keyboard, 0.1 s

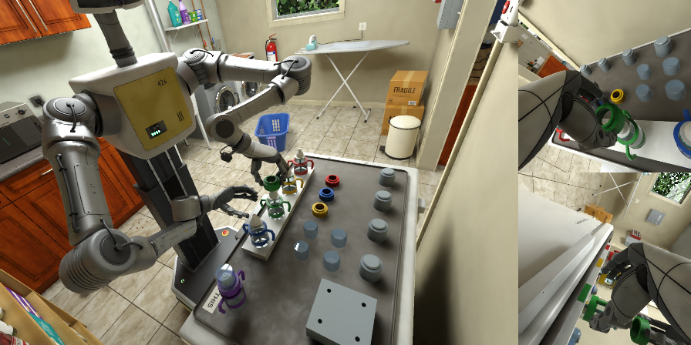R -132 608 611, 91 30 -29, 30 0 95, 77, tips 11 4 133, 25 98 136, 7 98 135, -11 98 131. L -38 475 582, 0 100 0, -100 0 -8, 46, tips 14 -21 134, 25 -84 135, 6 -83 136, -12 -78 132. Base. Camera 658, -10 60 80, 99 16 0

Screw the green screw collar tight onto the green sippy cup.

R> d1 x1 L> x15 thumb 0 -3 -1 middle 0 0 -1
